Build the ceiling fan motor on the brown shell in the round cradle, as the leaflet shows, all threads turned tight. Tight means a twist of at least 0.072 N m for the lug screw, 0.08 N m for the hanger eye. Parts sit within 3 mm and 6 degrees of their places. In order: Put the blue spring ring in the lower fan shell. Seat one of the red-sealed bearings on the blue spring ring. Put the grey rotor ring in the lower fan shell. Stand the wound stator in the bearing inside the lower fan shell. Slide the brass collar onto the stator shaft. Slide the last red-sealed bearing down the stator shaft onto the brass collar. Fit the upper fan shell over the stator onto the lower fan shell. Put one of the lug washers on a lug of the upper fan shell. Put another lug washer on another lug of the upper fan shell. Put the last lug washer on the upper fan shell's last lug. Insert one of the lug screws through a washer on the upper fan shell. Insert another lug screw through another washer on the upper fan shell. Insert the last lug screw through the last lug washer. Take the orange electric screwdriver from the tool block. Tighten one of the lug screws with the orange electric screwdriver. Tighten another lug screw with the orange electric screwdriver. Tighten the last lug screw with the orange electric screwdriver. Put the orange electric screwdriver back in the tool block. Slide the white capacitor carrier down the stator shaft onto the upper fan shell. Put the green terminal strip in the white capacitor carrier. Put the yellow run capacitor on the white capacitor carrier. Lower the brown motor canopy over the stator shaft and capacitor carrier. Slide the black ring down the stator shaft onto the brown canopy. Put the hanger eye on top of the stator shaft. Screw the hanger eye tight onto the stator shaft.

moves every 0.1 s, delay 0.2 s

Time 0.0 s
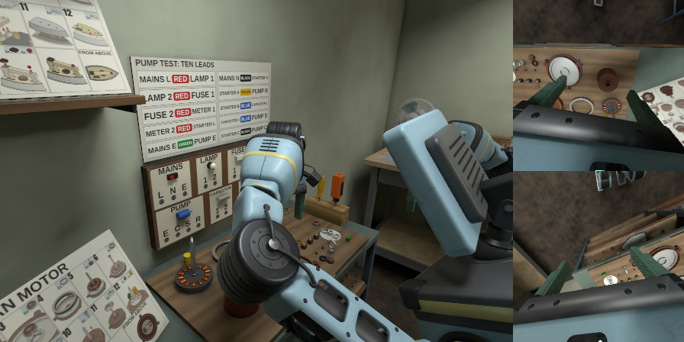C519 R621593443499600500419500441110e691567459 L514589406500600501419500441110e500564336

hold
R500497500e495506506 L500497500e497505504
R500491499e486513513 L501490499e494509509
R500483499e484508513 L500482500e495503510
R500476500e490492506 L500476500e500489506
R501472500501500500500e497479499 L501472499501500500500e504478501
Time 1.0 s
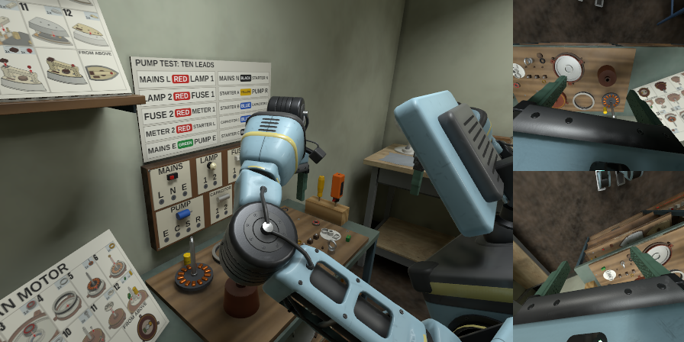C519 R622578442499600501419500441110e686561462 L514574405500600502419501441110e500556339

R500484500e502482498 L500486500499500500500e502481499
R500492501499500500500e503487499 L499493501e500487499
hold
R499501501
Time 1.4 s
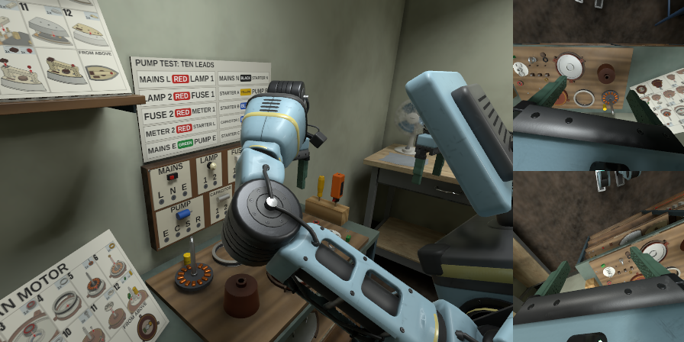C519 R622571442499600501419500441110e687554462 L514568406500600501419500441110e500549339

hold
hold
hold
B504499502
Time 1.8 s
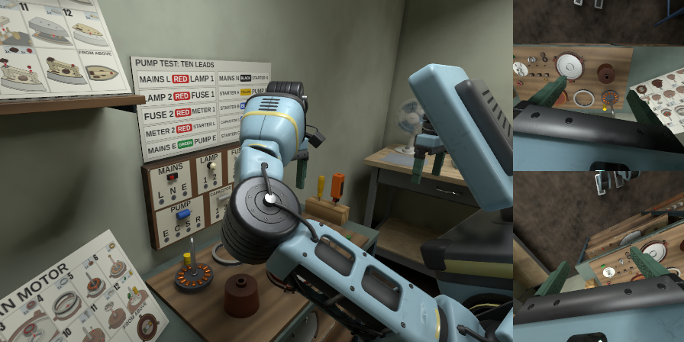C519 R621572443499600500419499441110e687554462 L513568406500600501419500441110e500549339

L500500500 B514497508
B528495517
B542493525
B552491531
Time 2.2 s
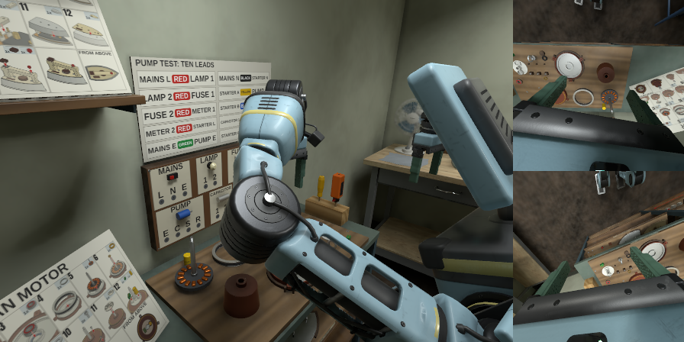C519 R619571445499600501420499440110e685554464 L512567406500600501420500440110e499549340

B558490534
B560490536
B558490535
B554491532
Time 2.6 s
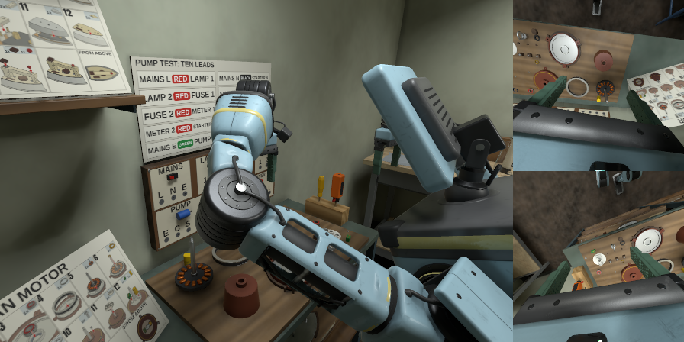C519 R598571465499600500426499433110e664554487 L494568416500600501426500432110e490549347

B546492527
B534494520
B520497513
hold
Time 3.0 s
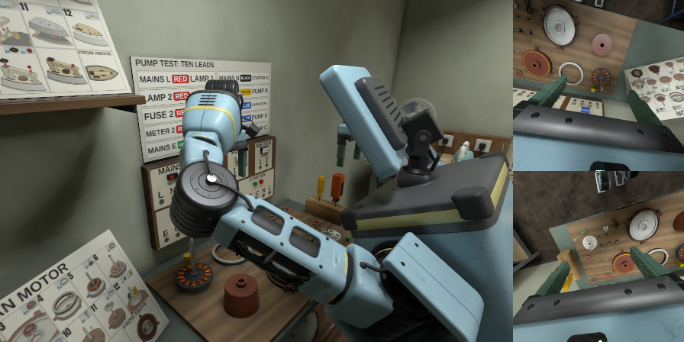C519 R574572483499600500433499426110e635554514 L476568425500600500433500426110e477549356

hold
hold
hold
hold
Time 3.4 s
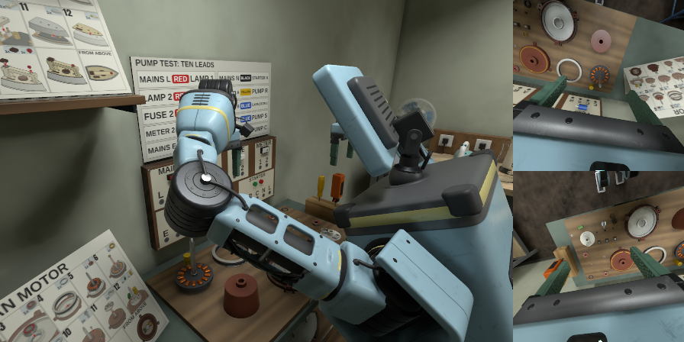C519 R573571482499600500434500425110e632554515 L475568423500600501434500425110e476549356

hold
hold
hold
hold
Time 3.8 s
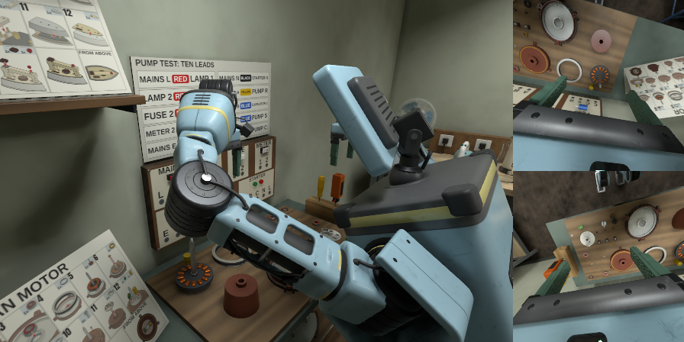C519 R572571483499600500434499425110e632554516 L475568424500600501434500425110e476549356

hold
R499494502 L500495501
R497490507500501500500e502492497 L500491506500499500500e506490505
R488498523501503501500e505492497 L502502522500498500500e510486515
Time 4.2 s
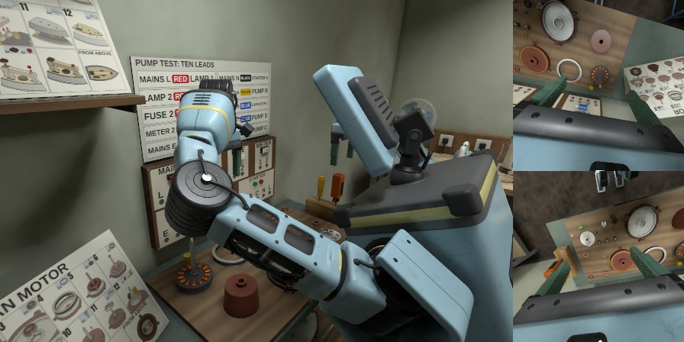C519 R572570483499600500434499425110e632553515 L475567424500600501434500425110e476548356

R480510541502505502500e504499500 L502517539500497500500e510493528
R476518552502505502500e499507503 L502528549500497500500
R473521555502506502496e497505502 L501533551500496500494
R473521555503507502500e494504501 L502536549500495500500
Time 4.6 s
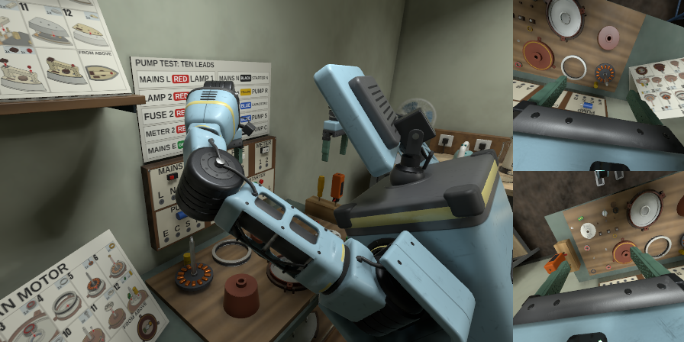C519 R566572495498600502430499429110e633552515 L475571435500600501436500423110e479545362

R474521554504507503486e489506502 L502538547500495500492
R474523554504508503500 L502541544500495500500
R474525554504508503486 L502545540501495500493
R474527553504508502500 L501551533501495500500
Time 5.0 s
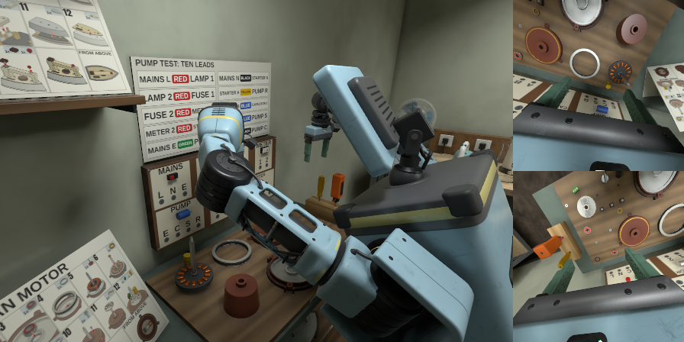C519 R555580518495600505423499436092e630554516 L476586456500600500442500419096e483550381

R475528551505508502485 L501554526500495501496
R476532549505508502500 L501557518500495500500
R477536546504508503487 L501558511501495500500
R479542543504508502500 L500560505501495500500
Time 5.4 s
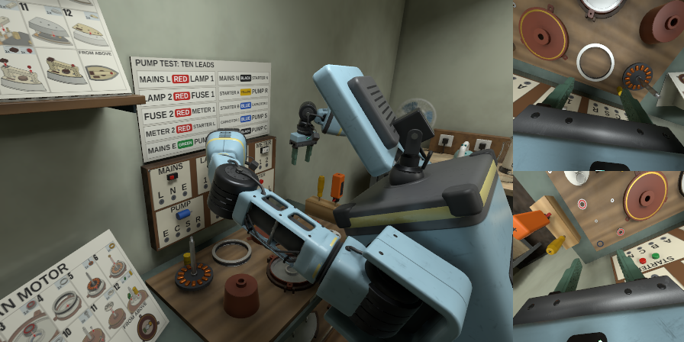C519 R544592541493599511416500446064e621559517 L477608469500600499448499415085e487561393

R481547538505508502500 L500559501500496500500
R486554529505508502500e484522500 L500556500500497500500e496525500
R491558520504507502500 L500548500500498500500e498521500
R495561511504506502500 L500535500501498500500e499515502
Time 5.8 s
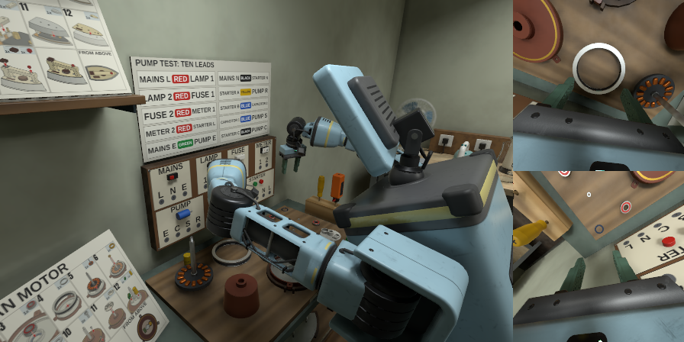C519 R535613559492598518409500458051e608570516 L477637471500600499454500411085e484577395

R498562504504506501500 L500524500e499512500
R500559501503505501500 L500513500
R501554500502504501500 L501508499
R501540500
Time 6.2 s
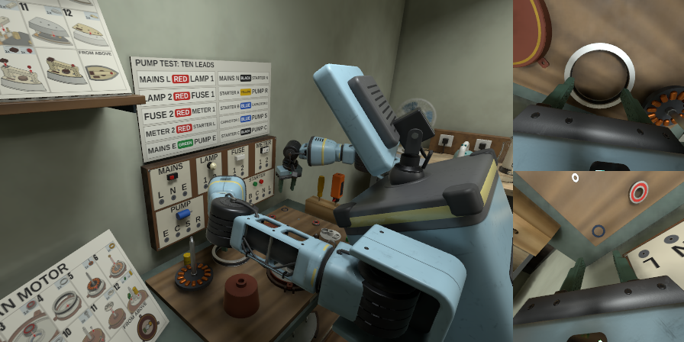C519 R533636562492597523406501465051e608578517 L477648471500600500455500410085e484581396

R500525499 L500501500
R499514499
R500508500
hold
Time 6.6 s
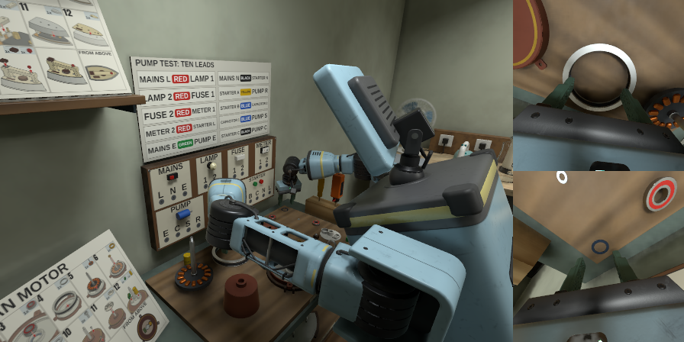C519 R533652562492597524405500468051e607587517 L477649471500600500455500410085e484583395

hold
hold
R498502500
R497505501
R496508501
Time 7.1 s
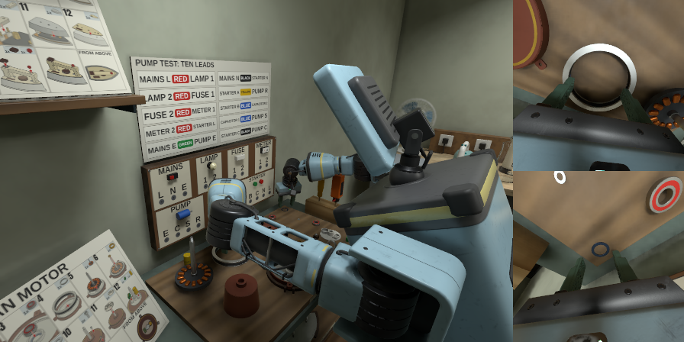C519 R534653563492597524405500468051e607588517 L477649471500600500455500410085e484583395

R496508502
R497507502
R498506501
R500504500
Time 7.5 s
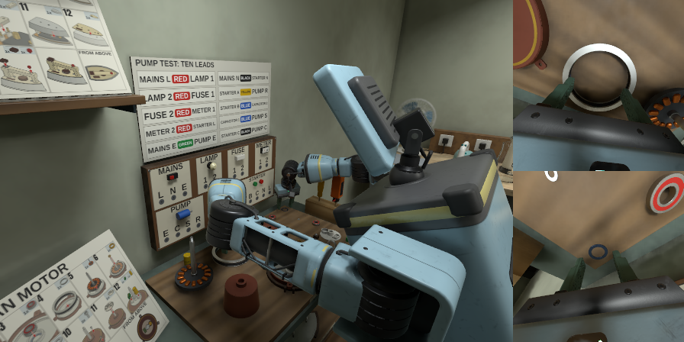C519 R532656563492597524405500468051e604590516 L477649471500600500455500410085e484583395

R500504500
hold
hold
R501504498
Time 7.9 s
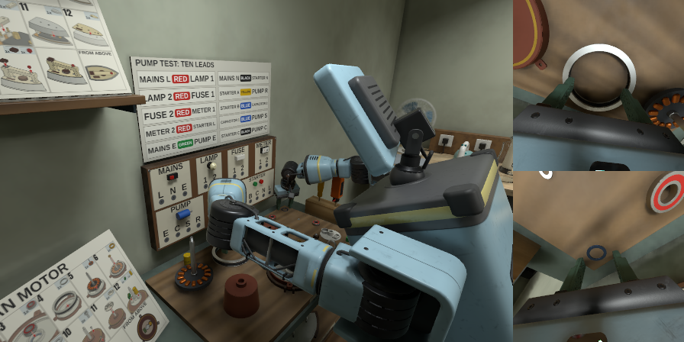C519 R532656563492597524405500468051e604590516 L477649471500600500455500411085e484583395

R501503497500500500497
hold
R501503498500500499497
hold
R502503499500500499497
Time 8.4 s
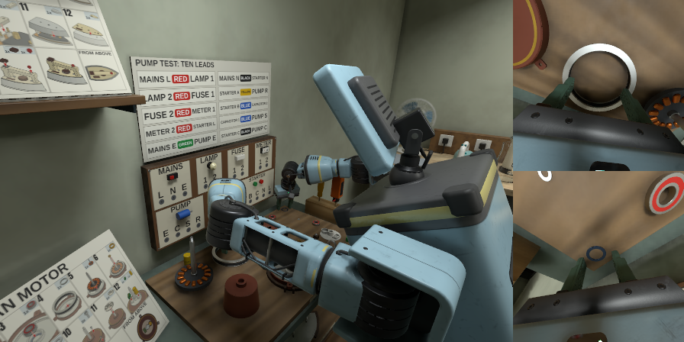C519 R531656563491597524405499468045e605590516 L477649471500600500455500410085e484583395

hold
R502503500500500499497
R501503500
R501503500500500499497
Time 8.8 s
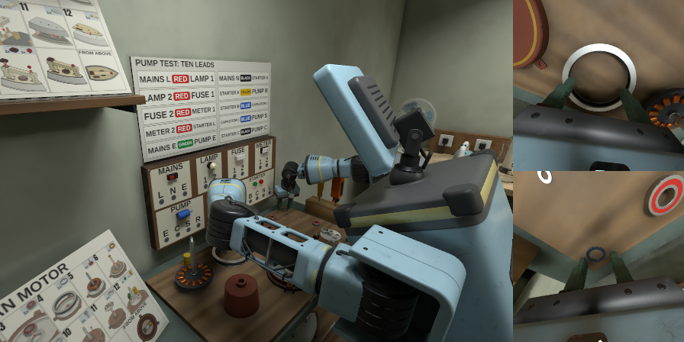C519 R531656562491596525405499468040e605590517 L477649471500600500455500410085e484583395

hold
R502503500500500499497
hold
R502503501500500499497
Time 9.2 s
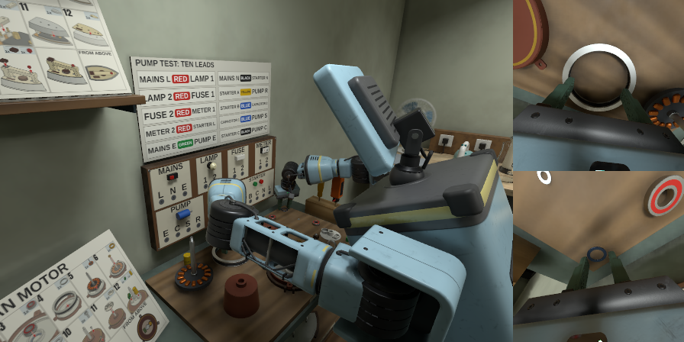C519 R531656562491596525405499468034e605590516 L477649471500600500455500410085e484583395

hold
hold
R501503500
hold
hold
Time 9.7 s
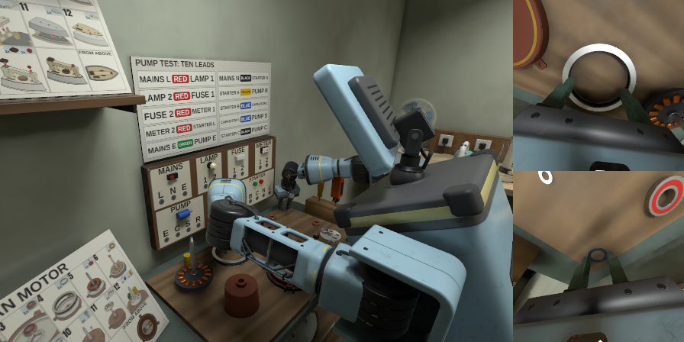C519 R532656562491596525405499468033e605590517 L477649471500600500455500410085e484583395

R501495500
R501488498500499499500
R499478485500494500500
R498476468500489500500
R498482452500486500500
R497491443499483500500
